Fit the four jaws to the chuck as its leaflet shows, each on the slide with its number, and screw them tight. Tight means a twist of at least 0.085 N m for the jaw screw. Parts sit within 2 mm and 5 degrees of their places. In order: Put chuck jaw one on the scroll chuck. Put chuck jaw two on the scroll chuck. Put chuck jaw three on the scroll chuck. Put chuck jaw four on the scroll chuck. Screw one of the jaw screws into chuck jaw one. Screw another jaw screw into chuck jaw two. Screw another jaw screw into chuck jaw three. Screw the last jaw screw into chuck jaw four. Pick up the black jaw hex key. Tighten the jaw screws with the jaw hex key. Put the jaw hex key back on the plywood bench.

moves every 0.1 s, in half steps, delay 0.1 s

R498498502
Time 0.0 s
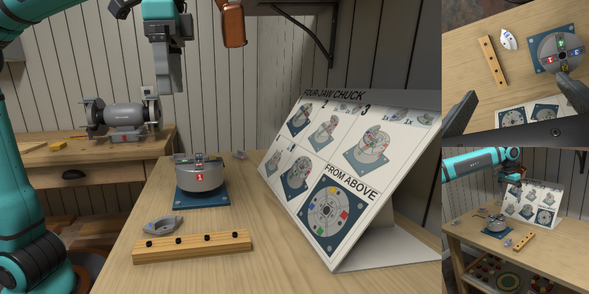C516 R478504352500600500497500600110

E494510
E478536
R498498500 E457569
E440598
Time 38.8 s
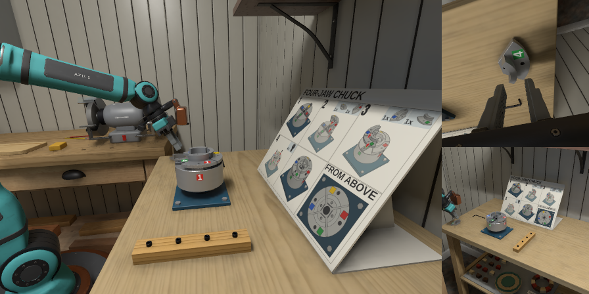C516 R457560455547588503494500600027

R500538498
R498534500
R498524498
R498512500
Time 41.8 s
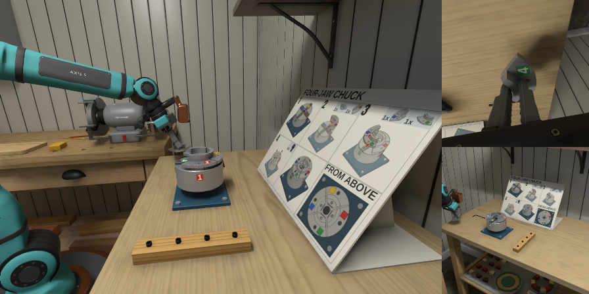C516 R459555449545589507480502598012

R522448404492436500500
R523446404492436499500
R521442403490434497500
R522440400492432497500
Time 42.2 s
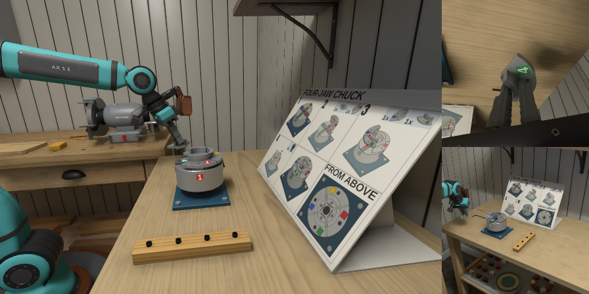C516 R463547433540590519445506584012

R522438397491430498500
R524440391493428499500
R525446387494426499500
R528458383496424500500
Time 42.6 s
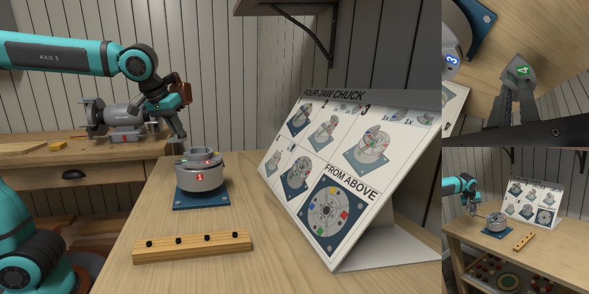C516 R467537415530590531416510553012

R530470383496424500500
R529490388496428501500
R524510405497440503500
R515534434498460502500
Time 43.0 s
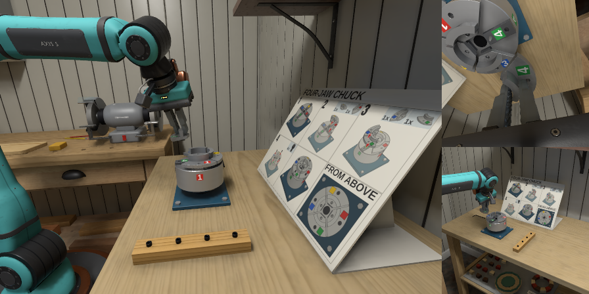C516 R472531394515591539401512511012

R507548462498476502500
R503546486
R500532496
R498514500
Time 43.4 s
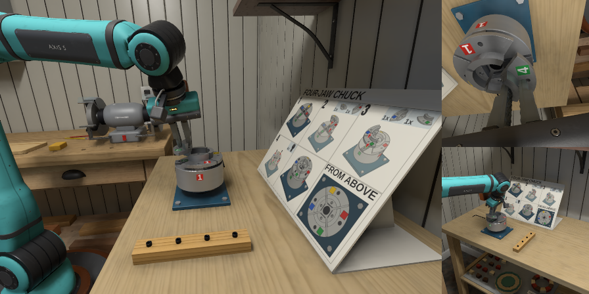C516 R475538385506591541401511491012

hold
hold
R498498500
hold
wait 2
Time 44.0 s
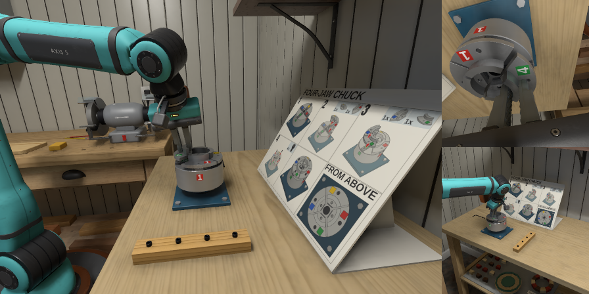C516 R475540385506591540401510491012

R498502502
R498508502500500498500
R498512502
R498512502
R498510500
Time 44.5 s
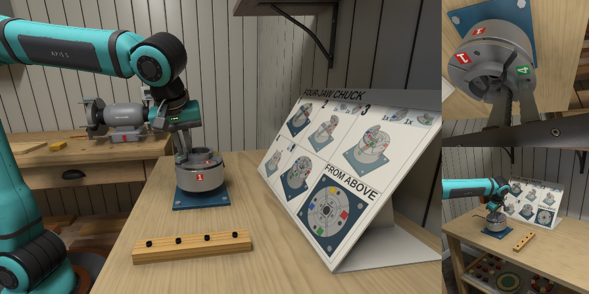C516 R475542386507591540401511491012

R498508500
hold
R498500500
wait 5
R498500502500500500515
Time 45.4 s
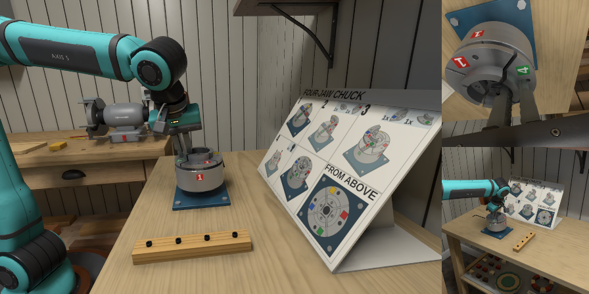C516 R475544385507591541401511491012

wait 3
R498500500
hold
hold
R498488500
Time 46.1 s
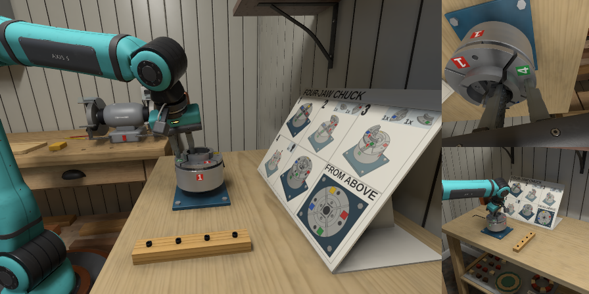C516 R475544386507591541401511491026

R500474498
R505452486498500500500
R513442465494502501500
R531460428488504505500
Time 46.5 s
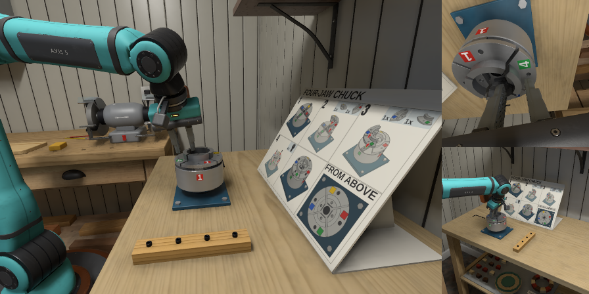C516 R476539384507591540401511491027

R548490394481506506500
R561526373473508506500
R564548369469508506495
R565564374468506504500
